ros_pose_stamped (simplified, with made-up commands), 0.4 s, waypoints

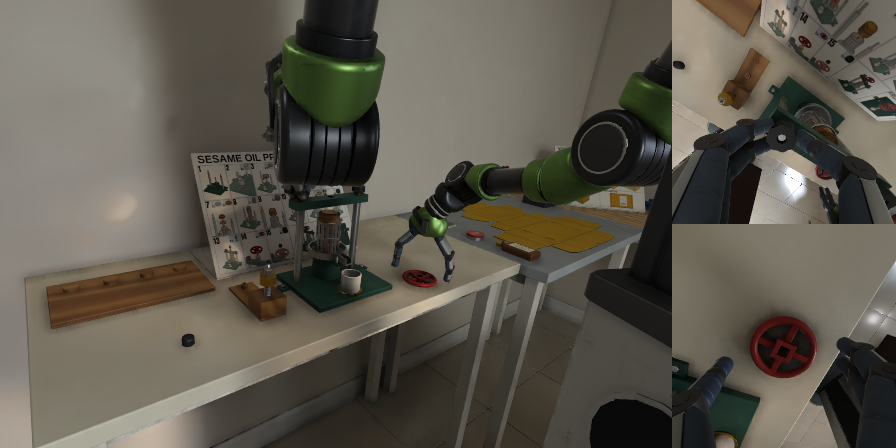R 575 -148 857, 0 0 -100, -65 -76 0, 113, tips 0 -66 146, 12 65 147, -12 65 147. L 589 155 1042, -1 0 -100, 79 -61 -1, 21, tips 0 19 144, 12 -20 146, -12 -18 145. Base. Camera -207 314 1242, 91 -27 -31, -26 -96 8
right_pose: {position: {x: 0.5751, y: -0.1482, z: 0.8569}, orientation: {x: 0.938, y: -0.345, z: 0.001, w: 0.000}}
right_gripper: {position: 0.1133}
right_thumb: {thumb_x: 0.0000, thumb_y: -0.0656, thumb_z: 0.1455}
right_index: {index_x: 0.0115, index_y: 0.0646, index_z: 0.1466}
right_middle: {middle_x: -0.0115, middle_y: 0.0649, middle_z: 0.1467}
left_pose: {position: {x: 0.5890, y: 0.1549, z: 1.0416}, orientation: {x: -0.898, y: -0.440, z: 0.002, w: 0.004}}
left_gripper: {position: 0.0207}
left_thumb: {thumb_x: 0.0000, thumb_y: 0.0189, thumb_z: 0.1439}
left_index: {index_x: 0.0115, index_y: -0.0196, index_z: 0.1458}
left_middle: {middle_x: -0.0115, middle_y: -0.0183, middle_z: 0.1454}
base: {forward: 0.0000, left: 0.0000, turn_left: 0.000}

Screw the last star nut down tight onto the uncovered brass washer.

right_pose: {position: {x: 0.5750, y: -0.1480, z: 0.8570}, orientation: {x: 0.938, y: -0.345, z: 0.001, w: 0.000}}
right_gripper: {position: 0.1136}
right_thumb: {thumb_x: 0.0000, thumb_y: -0.0659, thumb_z: 0.1454}
right_index: {index_x: 0.0115, index_y: 0.0649, index_z: 0.1464}
right_middle: {middle_x: -0.0115, middle_y: 0.0649, middle_z: 0.1461}
left_pose: {position: {x: 0.5885, y: 0.1546, z: 1.0429}, orientation: {x: -0.991, y: -0.135, z: 0.001, w: 0.001}}
left_gripper: {position: 0.0057}
left_thumb: {thumb_x: 0.0000, thumb_y: -0.0078, thumb_z: 0.1297}
left_index: {index_x: 0.0115, index_y: 0.0044, index_z: 0.1359}
left_middle: {middle_x: -0.0115, middle_y: 0.0020, middle_z: 0.1369}
base: {forward: 0.0000, left: 0.0001, turn_left: 0.000}
